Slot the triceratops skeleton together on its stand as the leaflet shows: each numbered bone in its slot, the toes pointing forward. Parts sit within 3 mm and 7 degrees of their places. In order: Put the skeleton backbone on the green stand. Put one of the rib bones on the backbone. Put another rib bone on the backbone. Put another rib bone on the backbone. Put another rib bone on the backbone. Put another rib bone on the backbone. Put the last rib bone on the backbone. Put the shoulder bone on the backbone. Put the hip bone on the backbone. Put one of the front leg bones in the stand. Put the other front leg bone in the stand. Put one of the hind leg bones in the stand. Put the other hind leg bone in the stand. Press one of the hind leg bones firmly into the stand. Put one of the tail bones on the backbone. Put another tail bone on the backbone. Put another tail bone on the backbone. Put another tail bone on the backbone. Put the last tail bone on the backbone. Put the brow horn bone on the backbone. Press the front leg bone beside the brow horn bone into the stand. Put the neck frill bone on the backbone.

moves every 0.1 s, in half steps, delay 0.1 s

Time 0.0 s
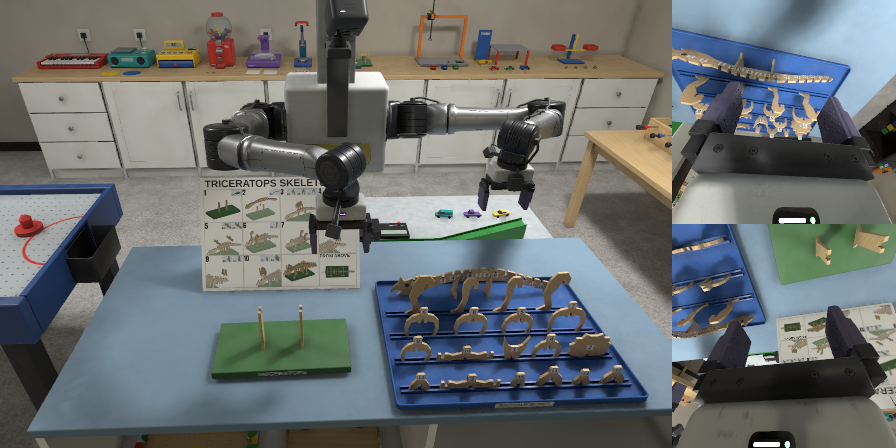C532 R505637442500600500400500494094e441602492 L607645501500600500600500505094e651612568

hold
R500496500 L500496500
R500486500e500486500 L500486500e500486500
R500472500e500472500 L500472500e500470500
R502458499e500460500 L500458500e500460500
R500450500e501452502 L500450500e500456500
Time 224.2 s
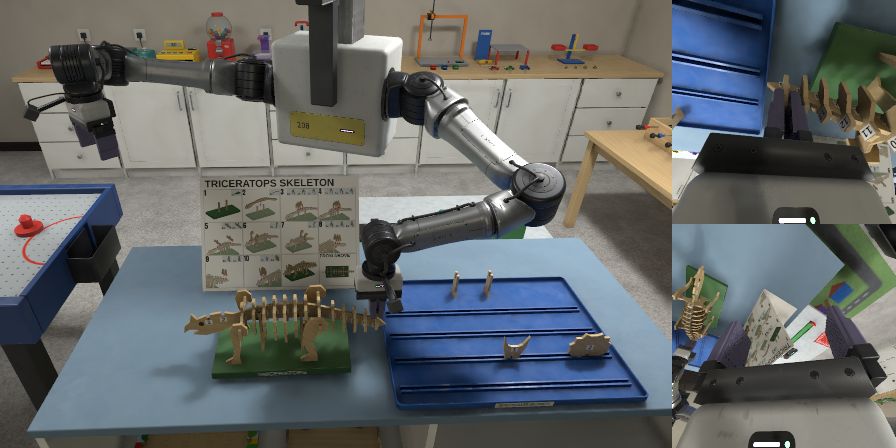C532 R373602483500600500427500568094e352575560 L525678438500600498400500493005e603612454

L500504500
hold
hold
hold
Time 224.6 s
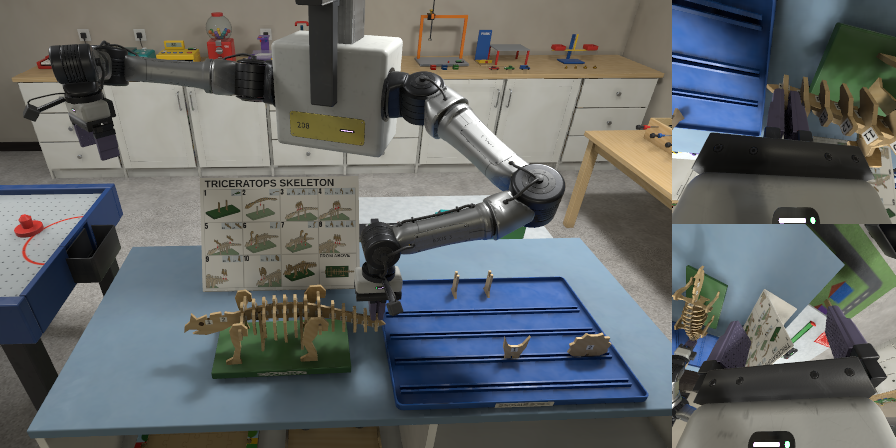C532 R373602483500600500427500568094e352575560 L525679438500600498400500493005e602612454

L500500500500500500510
L500500500500500500508
hold
hold
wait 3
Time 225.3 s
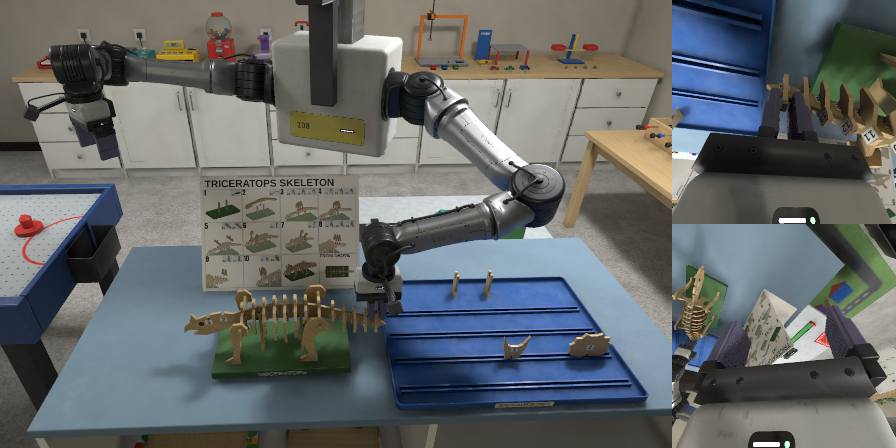C532 R373602483500600500427500568094e352575560 L525679438500600498400500493013e602612454

hold
L500482500
L503464501
L517444497500492500500
L535440495500480500511
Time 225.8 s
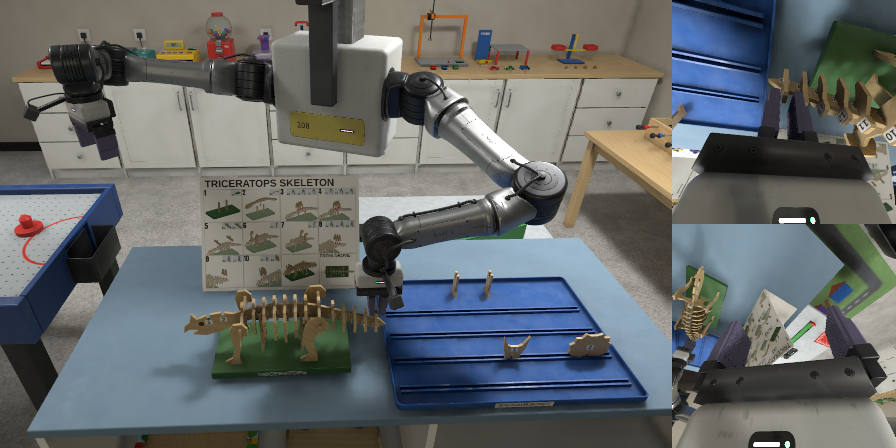C532 R373602483500600500427500568094e352575560 L525674438500600498400500493013e603611454

L564460493500462500500
L588488490500448500500e568472545
L601506489502442499500
L600508487502442499500
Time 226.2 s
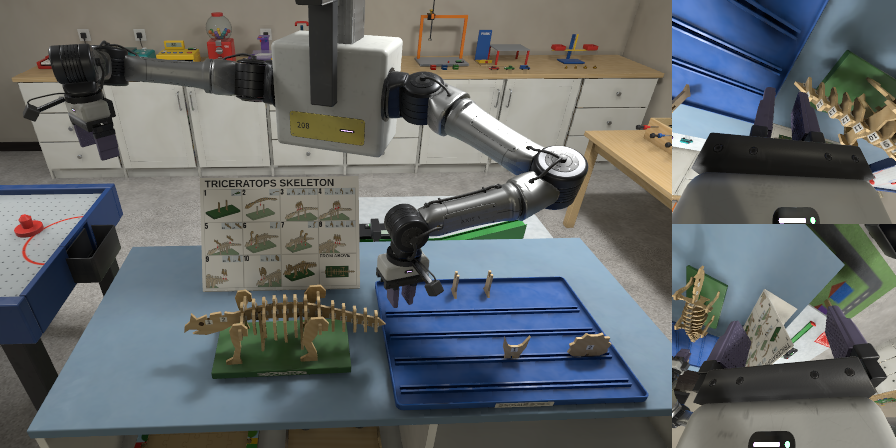C532 R373602483500600500427500568094e352575560 L539667436500600498406500465024e614605460

L600508487501440502500
L600508487501440502500
L600508487500442500500
L600508487500442500500
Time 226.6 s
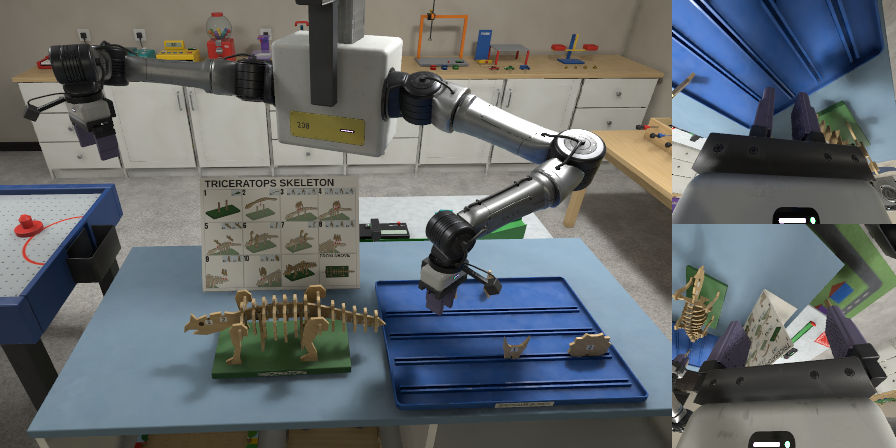C532 R373602483500600500427500568094e352575560 L560669433500600499430500429024e627601472

L600508487500442500500
L602506486500442500500
L600506487500442500500
L599508488500442500500
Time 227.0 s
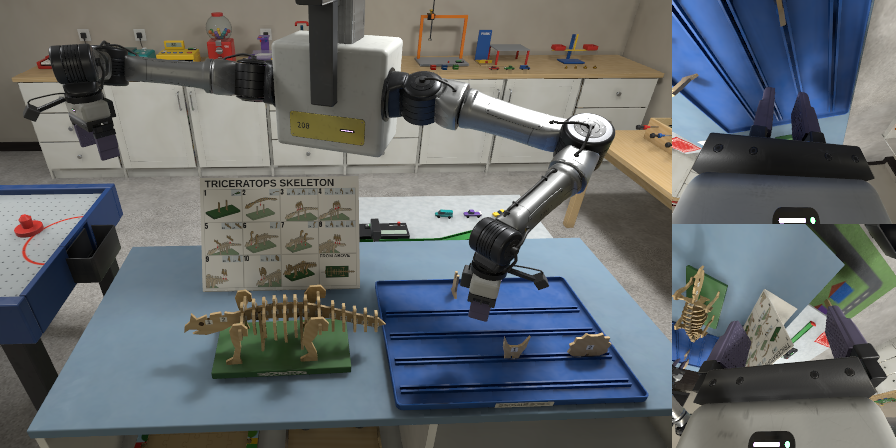C532 R373602483500600500427500568094e352575560 L581670430500600500465500406024e635596483

L591514488500446500500
L578522489500454500500
L552534493500470500500
L525544499500484500500
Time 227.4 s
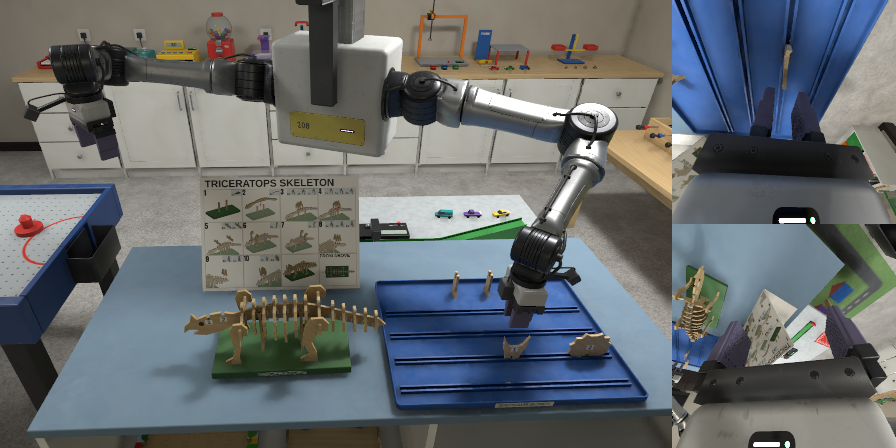C532 R373602483500600500427500568094e352575560 L599674428500600500501500400024e639593490

L506538499
L500526500
L500512500
hold
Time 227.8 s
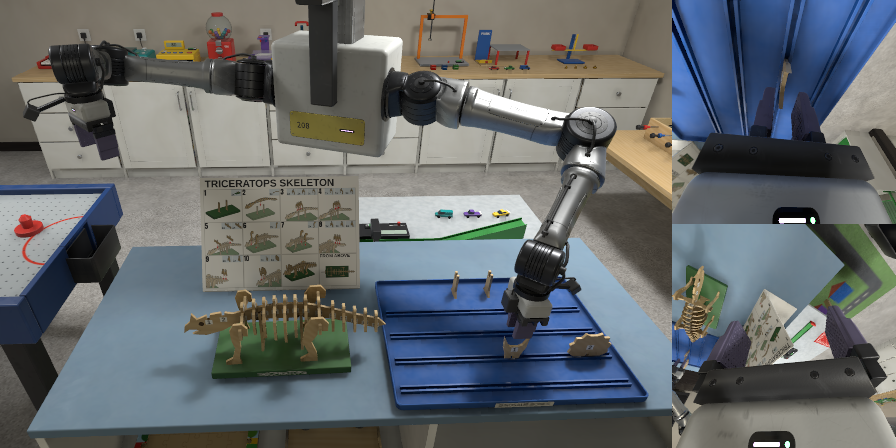C532 R373602483500600500427500568094e352575560 L601681428500600500505500400024e638594489

hold
L500500500
L500502500
L502512499
L500526500
L500536500
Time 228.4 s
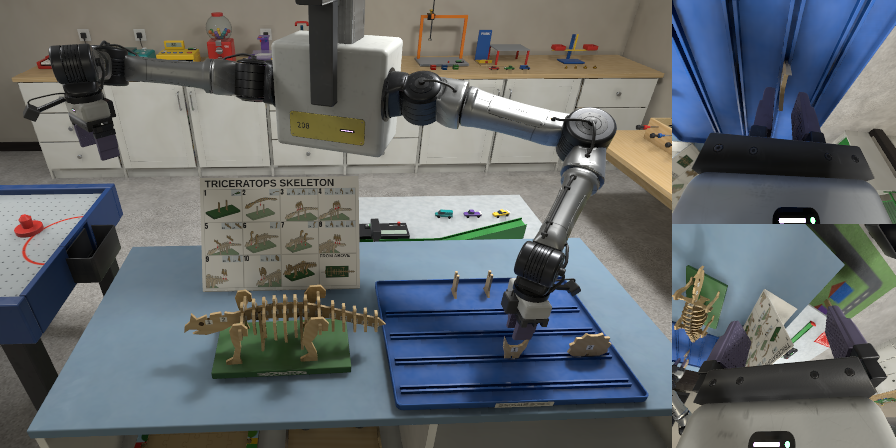C532 R373602483500600500427500568094e352575560 L601682428500600500505500400024e638595488

L498542501
L500540500
L500538500
L500528500
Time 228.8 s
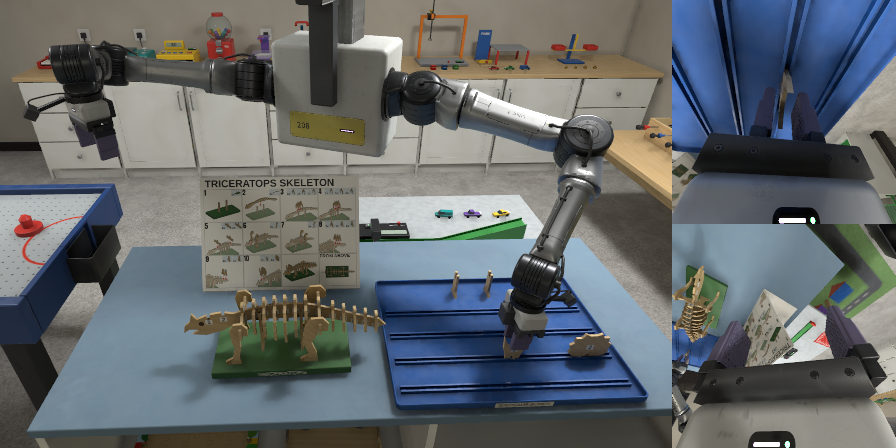C532 R373602483500600500427500568094e352575560 L601690428500600500504500400024e636598486

L500518500
L500508500
hold
L500500500
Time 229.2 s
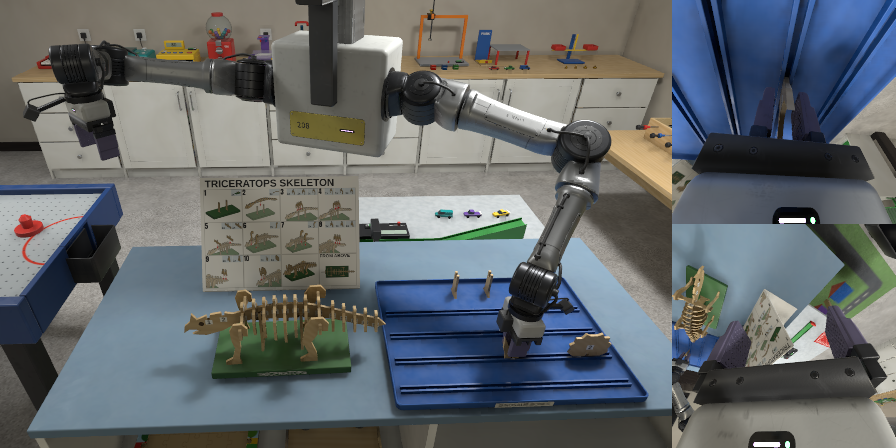C532 R373602483500600500427500568094e352575560 L601694428500600500505500400024e635600484

L500500500500500500476
hold
hold
hold
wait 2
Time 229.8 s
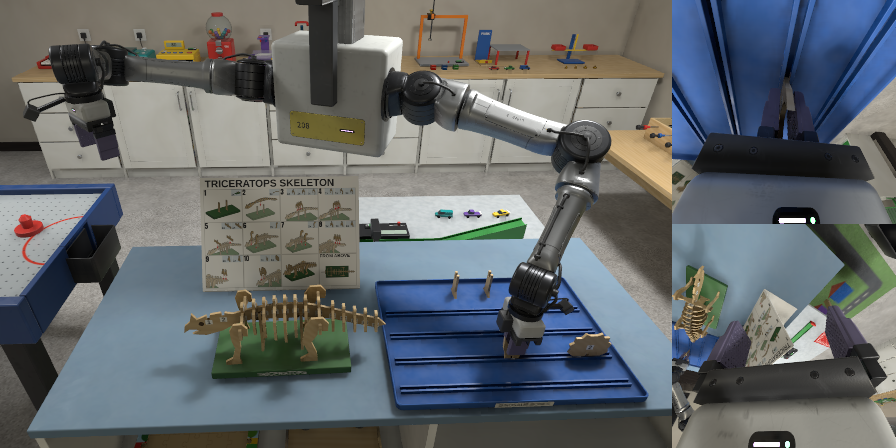C532 R373602483500600500427500568094e352575560 L601694428500600500505500400009e635600484

hold
hold
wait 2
L500484500
L497464499
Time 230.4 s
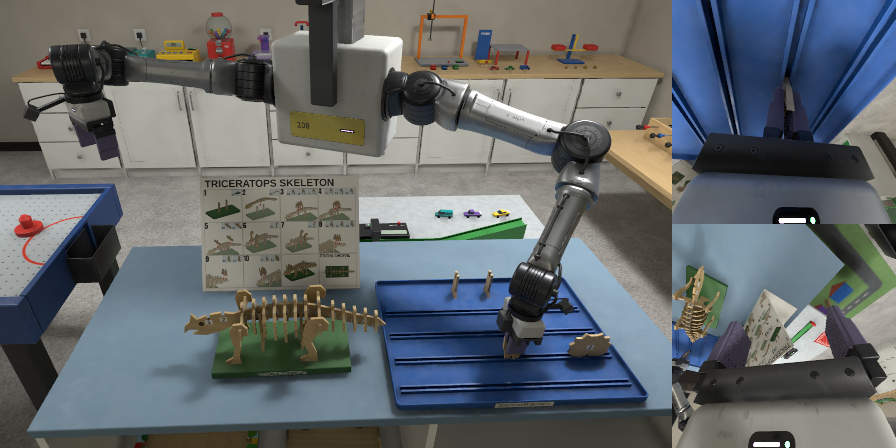C532 R373602483500600500427500568094e352575560 L601694428500600500505500400006e635600484

L484446493500504500500
L464440484500510500500
L435452472500518500500e485496472
L414470464502524499500e470510452
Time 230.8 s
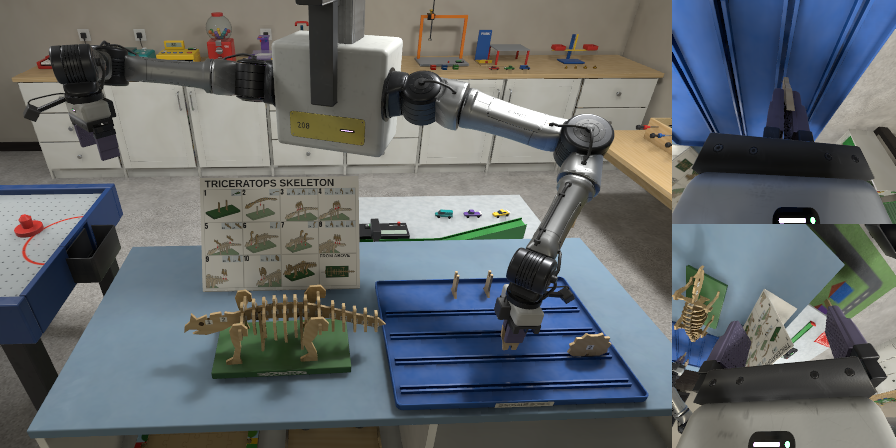C532 R373602483500600500427500568094e352575560 L596683426500600499500499400006e636597486

L402480460500526500500
L401484463500526500500
L403482462500526500500
L404482459500526500500
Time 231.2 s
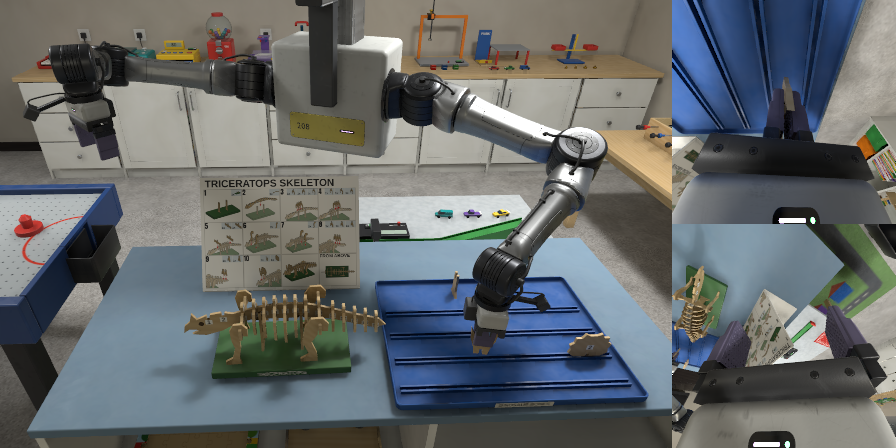C532 R373602483500600500427500568094e352575559 L576679418500600500481500402006e629601475

L404482459500526500500
L403482462500526500500
L402484464500526500500
L400484468500528500500
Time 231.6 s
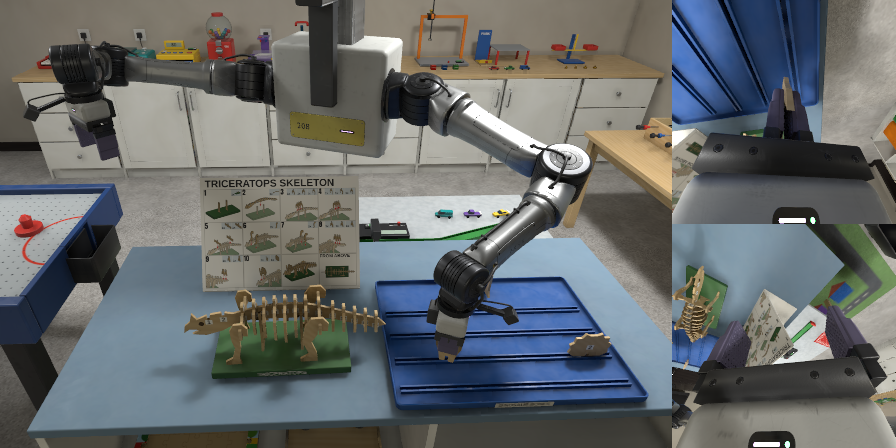C532 R373602483500600500427500568094e352575560 L556675410500600500463500407006e617605463

L399482474498528501500
L398482476498526501500e426502454
L397482482500526500500
L395482487500528500500
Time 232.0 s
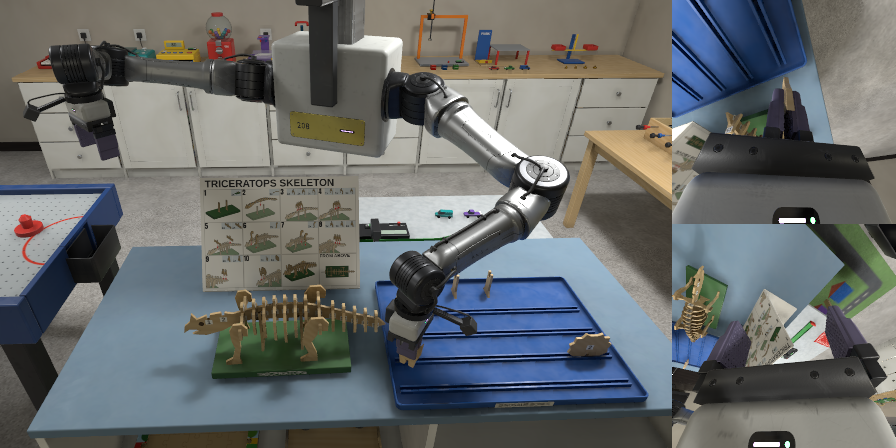C532 R373602483500600500427500568094e352575560 L535672404500600500446500416006e602607452

L398482495499528498500
L398482500497528499500
L397482505500528500500
L396480511500528500500e419494475
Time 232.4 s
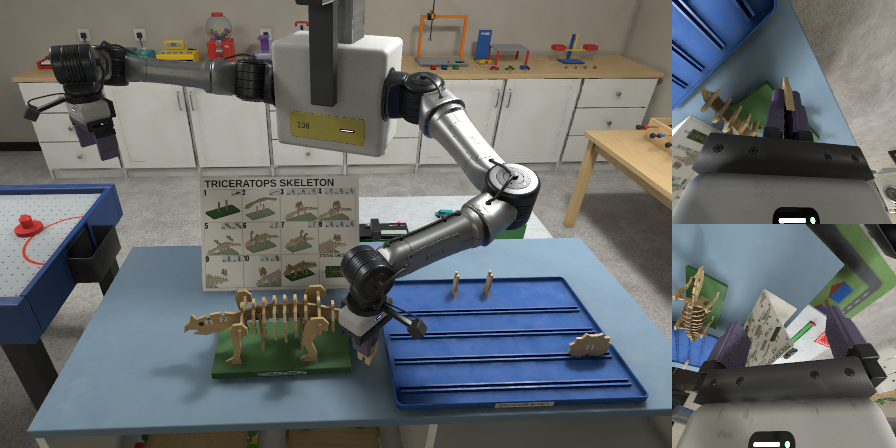C532 R373602483500600500427500568094e352575560 L514668404501600499430500429006e585607445

L397480517500526500500e421490479
L398482521498526501500
L401484526500526500500
L401484531500526500500
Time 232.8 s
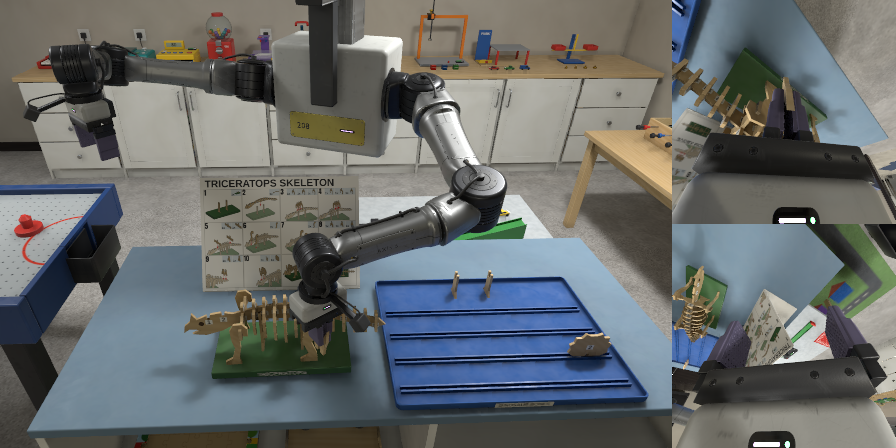C532 R373602483500600500427500568094e352575560 L492664407500600499418500443006e568606440

L402484535500526500500
L402482540498526501500
L405482540498524501500e420486500
L406484542500524500500
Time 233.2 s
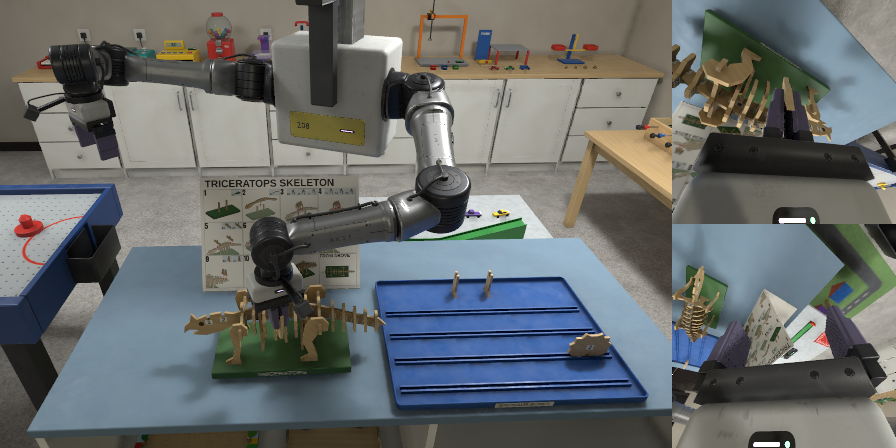C532 R373602483500600500427500568094e352575560 L472660415500600498408500460006e552606439

L405484540500524500500
L403484541500526500500
L403482541500526500500
L406484542500524500500
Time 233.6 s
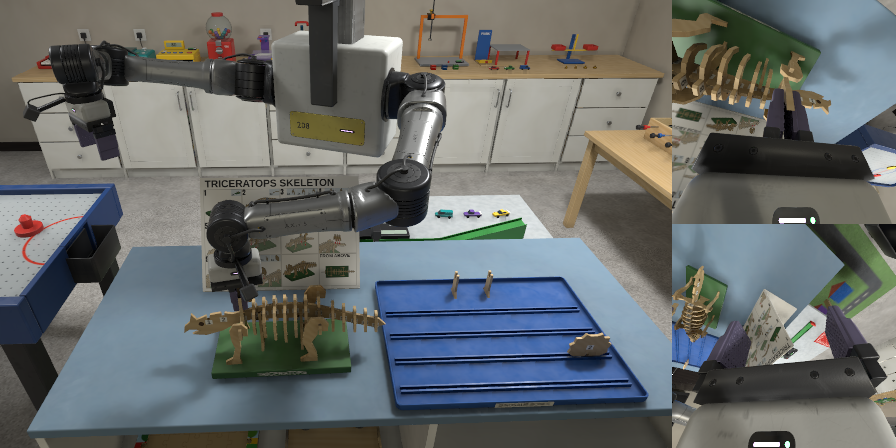C532 R373602483500600500427500568094e352575560 L452657424501600498403500477006e534604441

L413492538498522501500
L427504531498520501500
L453526520500512500500
L478540509500506500500
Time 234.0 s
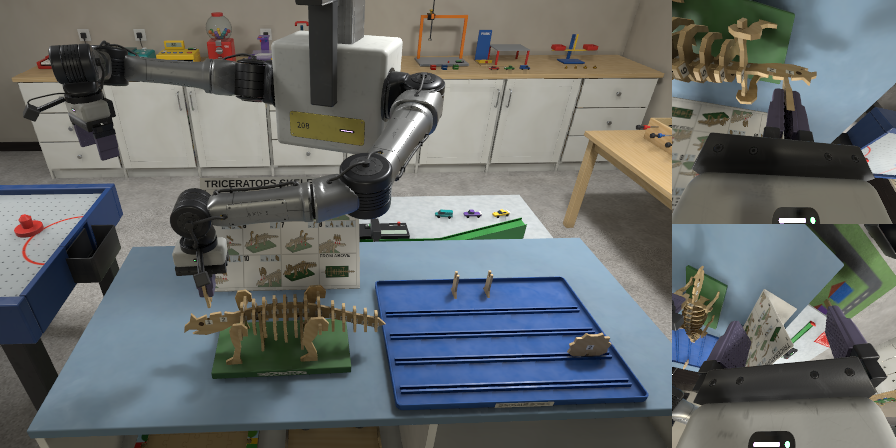C532 R373602483500600500427500568094e352575560 L436656431500600498400500492006e517603447

L493538504
L498526501
L500514500e498502501
Le502496499
